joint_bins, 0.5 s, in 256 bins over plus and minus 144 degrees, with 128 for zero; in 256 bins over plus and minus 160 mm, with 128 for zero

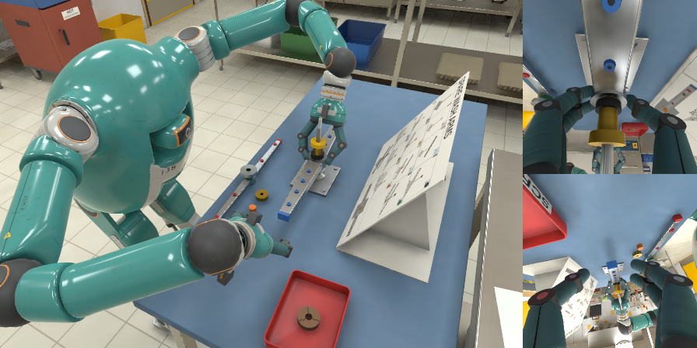R joints 72 76 -30 97 123 -79 -135, 505 -193 112, -4 72 -70, -99 8 15, 58, tips 0 -38 146, 12 37 146, -12 37 147. L joints 115 75 -87 105 -59 59 45, 505 120 75, -1 -49 -87, 100 -3 0, 40, tips 0 29 145, 12 -28 146, -12 -27 146. Torso joints 396. Base. Camera 716 -601 663, -35 67 -66, 90 44 -4

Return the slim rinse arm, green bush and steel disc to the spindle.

128 128 128 128 128 128 128 117 128 128 128 128 128 128 128 128 128 127 128 128 128 128 128 128 50 128 133 131 128 123 131 128 123 130 128 128 128 128
